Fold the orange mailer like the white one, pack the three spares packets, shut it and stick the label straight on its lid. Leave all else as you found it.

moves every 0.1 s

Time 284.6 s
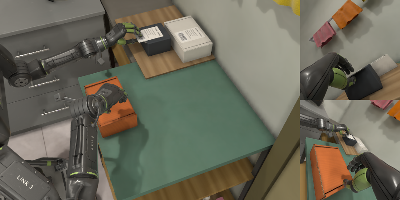C550 R462705417509597524535474590029t515525624i521570626m504569625r488570622l473572609e452671307 L480718522584543533460590485011t515466625i521441626m504440625r488440622l472439609e361724473

Lt500495500i500505500m500505500r500505500l500506500
Lt500495500i500506500m500505500r500505500l500505500
Lt500494500i500506500m500505500r500505500l500504500
Lt500498499i500502499m500501499r500506500l500505500
Lt501493497i499503498m500501498
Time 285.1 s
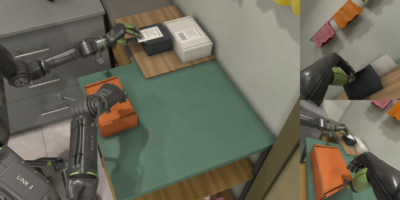C550 R462705417509597524535474590029t515525624i521570626m504569625r488570622l473572609e452671307 L480718522584543533460591485000t515462625i521447626m504446626r487448622l472447610e361724473

Lt501488495i499505497m500502498r500502499
Lt502484494i500505497m500503499r500502499
Li500505497
Lt502486495i500505497
Li499505497r501503499
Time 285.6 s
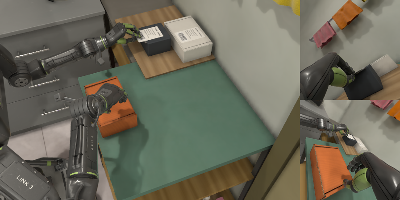C550 R462705417509597524535474590029t515525624i521570626m504569625r488570622l473572609e452671307 L480718522584542533461591485000t515461624i521449626m504448625r487449622l472450609e361724473

Li499505497
Li500505497
L499500500i500505497
L499496500i500505497
L499490500t501486495i500504497
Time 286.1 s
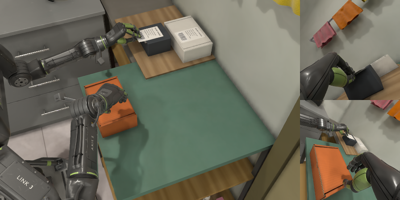C550 R462705417509597524535474590029t515525624i521570626m504569625r488570622l473572609e452671307 L480717522584542533460591485000t515461624i521449626m504448625r488450622l472450609e361724473

L498481500
L498474500
L498467500t501490496i499507496m500503498
L498462499
L496462491
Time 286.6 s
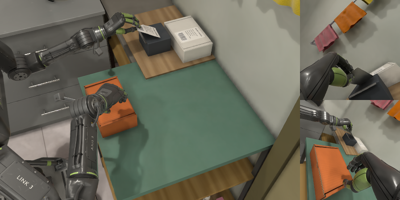C550 R462705417509597524535474590029t515525624i521570626m504569625r488570622l473572609e452671307 L480703522584543533460590484000t515457623i521447625m504447625r488452621l472450609e359721481

L493466481500499500500
L488478465499498500500e493506485
L484491450498498500500
R500500499500499500500 L481497444498498500500
R502500499499497500500 L481498444499498500500
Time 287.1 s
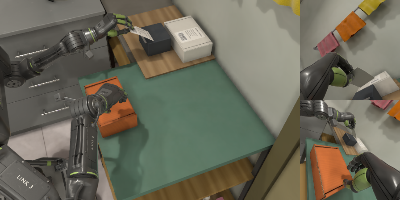C550 R462705417509597524535474590029t515525624i521570626m504569625r488570622l473572609e452670307 L473693501583544534460590481000t515457623i521447625m504447625r488452621l472450609e355725470

R505500499498495500500 L482499444499498500500
R506501500498493500500 L482499445498498500500t501492497i499508497m500505497e487504443
R507502499498492500500 L481499445498497500500e483500454
R507501499498492500500 L481499445e480497465
R507501500498493501500 L482499445499498500500e480496474
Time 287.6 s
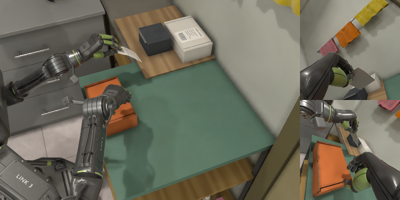C550 R466706416506598521523478595029t515525624i521570626m504569625r488570622l473572609e453667307 L463693470581545537461589477000t515458623i521447625m504447624r488452621l472450609e346727442

R507501501498493501500 L482499445498498501500e482496485
R507501500498492500500 L482499445498498500500e487498497
R506501500498492500500 L482500446498498500500e494501508
R506501500498493500500e504494504 L483506451e501502514
R507501500498493500500 L486513458499499500500e505503515
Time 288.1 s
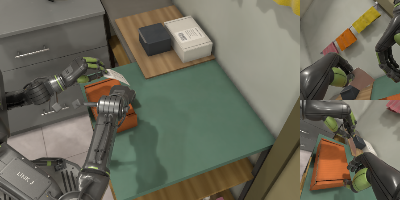C550 R470707415502598518509482598029t515525624i521570626m504569625r488570622l473572609e455665309 L452694440580547538462588472000t515458623i521447625m504447624r488452621l472450609e340726440

R508501500498493500500 L492521475e503502514
R507501500497493500500 L497527490500500501500e497501512
R507501500497493500500 L497528498
R506501500498493500500 L495525499
R504500500499495500500 L493521498
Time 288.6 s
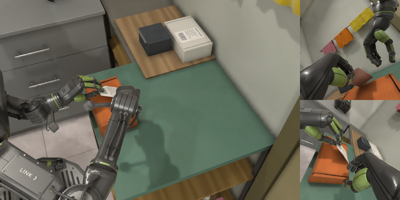C550 R474708415500599514496486599029t515525624i521570626m504569625r488570622l473572609e457664312 L449707433579547539462588472000t515458623i521447625m504447624r488452621l472450609e338727447

L491519497t500492497
L491517497
L493513497
L496507499
hold
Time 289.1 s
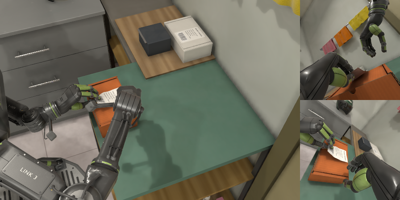C550 R475708415500599514494486599029t515525624i521570626m504569625r488570622l473572609e457665313 L446715431579547539461588472000t515458623i521447625m504447624r488452621l472450609e335726449

hold
hold
R499499501
hold
R499499502 L500500501
hold
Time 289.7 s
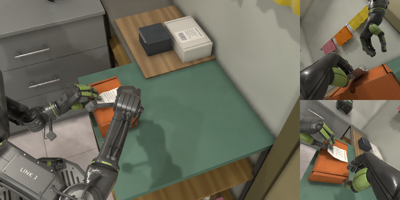C550 R475708415500599514494486599029t515525624i521570626m504569625r488570622l473572609e457665313 L446715431579547539461588472000t515458623i521447625m504447624r488452621l472450609e335726449

hold
R499499501
hold
L499500501500501500500m501505497r500501499
L498500502502506501500
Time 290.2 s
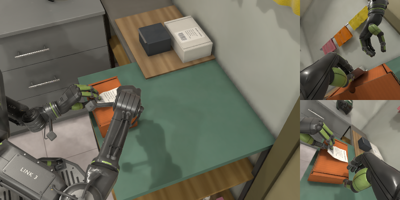C550 R475708415500599514494486599029t515525624i521570626m504569625r488570622l473572609e457665313 L446715431579548538461588472000t515458623i521447625m504447624r488452621l472450609e335726449

L498499503504511502500
L498499503503508501500
L499499502501503500500i500507498r500499501
hold
hold
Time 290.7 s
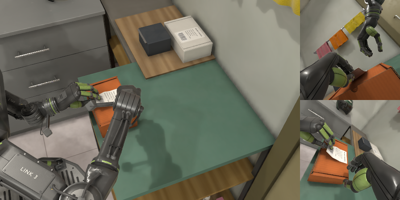C550 R475708415500599514494486599029t515525624i521570626m504569625r488570622l473572609e457665313 L445715432582548532457588480000t515458623i521447625m504448623r488452621l472450609e333726456

R492502520497500500500 L499499500
R484504539494500500500
R480504548492500499500
R482505546493501499500e515496551
R485509536495500499500
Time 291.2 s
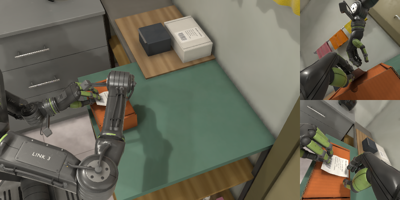C550 R468710433499600504495496600029t515525624i521570626m504569625r488570622l473572609e465665333 L445715432582548532457588480000t515458623i521447625m504448623r488451621l472450609e333726456

R489513524496500499500
R494514512
R497513503
R499511500
R499508500
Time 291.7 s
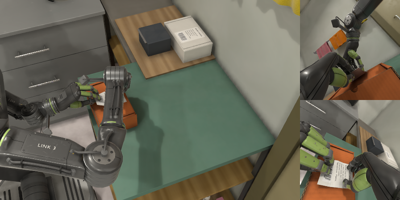C550 R465718440500600500495500600029t515525624i521570626m504569625r488570622l473572609e465667341 L445715432582548532457588480000t515458623i521447625m504448623r488451621l472450609e333726456

R499504500
Rt499500500
hold
hold
R499505499m500501501
R499506499
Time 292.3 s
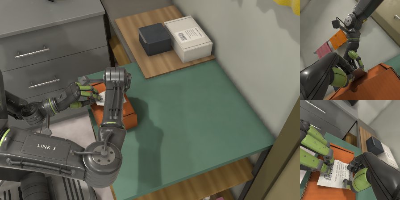C550 R465718440500600500495500600030t515524624i521569626m504569625r488570622l473572609e465668341 L445715432582547532457588480000t515459623i521448625m504448624r488451621l472450609e333726456

R499507499
R499508499
Rt499500500
hold
hold
Ri501501499m500502501 Lt500496499i499503499m500503499
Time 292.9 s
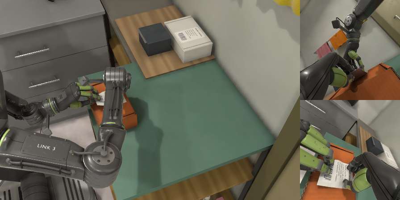C550 R465718440501600500495500600030t515524624i521569626m504569625r488570622l473572609e465668341 L445715432582547532457588480000t515459623i521447625m504448624r488451621l472450609e333726456

R499509499 Lt499500500i500501500m500501500
Rt498500500 Lt500502500i500498500m500498500r500498500l500498500
Ri500500501 Lt500504500i500496500m500496500r500495500l500495500
Rt499503500i499501501m500501501 Lt500510500i500486501m500492500r500488500l500488500
Rt500508499i499498500m500499501 Lt500513500i500489500m500490501r500485501l500484500
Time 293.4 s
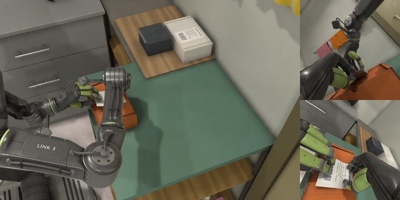C550 R465718440501600501495499600030t515524624i522570625m504568625r488570622l473572609e465668341 L445715432582547532457588480007t515464624i521442626m504443624r488446621l472444609e333726456

Rt500511498i499497499m500499500 Lt500512500r500489500l500489500
Rt500509498 Lt500508500m500496501r500494500l500494500
Rt500504499i500499500 Lt499505500
Rt500499501i500501501m500501501 Lt499502500m500499500
Rt500498501 Lt499500500
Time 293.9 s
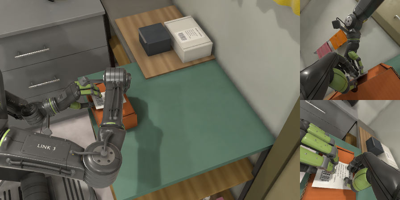C550 R465718440501600501495499600022t516530623i521567625m504567624r488570622l473572609e465668341 L445715432582547532457588480027t515477624i521435625m504435625r488434621l472432610e333726456

R500509498t500497501i500502501 L500497500t499499500m500499500
Rt500496501 L501496501t499498500
L502496502t499497500
Rm500502501 L502496502
Rt500495501 L502496502t499498500
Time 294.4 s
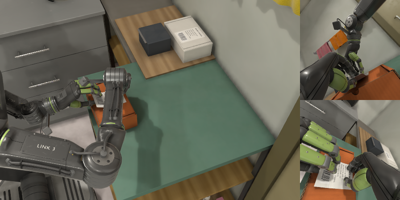C550 R465718440501600501495499600022t516530623i521567625m504567624r488570622l473572609e465668341 L446714432582547532457588480025t515474624i521435625m504435625r488434621l472432610e333726455

L502497501t499498500
L501498501
L500499501
L499500500t500499500
L498500500
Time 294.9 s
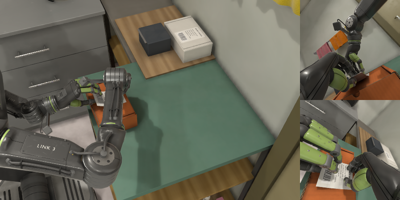C550 R465718440501600501495499600022t516530623i521567625m504567624r488570622l473572609e465668341 L446713432582547532457588480022t515472624i521435625m504435625r488434621l472432610e334726455

hold
L499499500
L498499500
L498499499
L498499499
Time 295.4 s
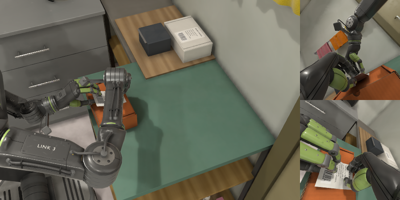C550 R465718441500600501495499600022t516530623i521567625m504567624r488570622l473572609e465668341 L445713432582547532457588480023t515473625i521435625m504435625r488434621l472432610e333726455

Lt499499500
L498499500
Lt500499500
L500500500
hold
